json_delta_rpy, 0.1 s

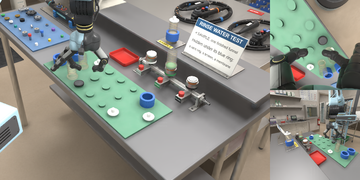R 645 -3 927, 1 1 -100, -35 94 1, 41, tips 0 -33 158, 30 125 157, 0 31 161, -30 125 157. Camera -231 -595 1626, 73 32 -60, 42 -91 4

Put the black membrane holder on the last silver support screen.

{"arm": {"position": {"x": -6.3, "y": 6.4, "z": -6.2}, "rotation": {"roll": 0.0, "pitch": 0.0, "yaw": 0.3}}}
